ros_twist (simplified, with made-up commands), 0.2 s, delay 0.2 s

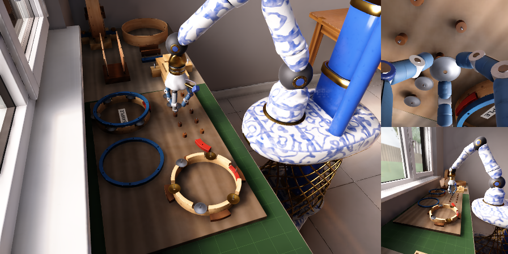R 444 -152 91, 1 -1 -100, 100 3 1, 33, tips 0 -24 147, 21 12 146, -22 13 146. Base. Camera 667 697 758, -23 -71 -67, -95 30 1

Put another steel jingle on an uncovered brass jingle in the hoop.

twist: {linear: {x: -0.045, y: 0.242, z: 0.009}, angular: {x: 0.00, y: 0.00, z: 0.00}}
gripper: {position: 0.018}
thumb: {thumb_x: 0.000, thumb_y: 0.000, thumb_z: 0.000}
index: {index_x: 0.000, index_y: 0.000, index_z: 0.000}
middle: {middle_x: 0.000, middle_y: 0.000, middle_z: 0.000}
cmd_vel: {linear: {x: 0.000, y: 0.000}, angular: {z: 0.00}}
